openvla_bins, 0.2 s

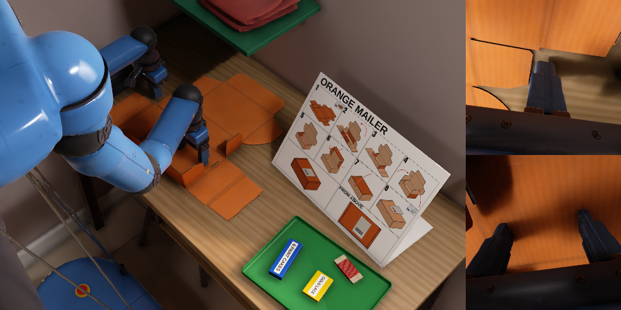R -114 -4 1756, 1 62 78, -72 -54 44, 80. L -231 -187 1887, 6 57 82, -71 -54 44, 0. Base. Camera 1381, 0 -63 -78

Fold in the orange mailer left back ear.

128 128 128 128 128 128 217 128 128 128 128 128 128 1 128 128 128
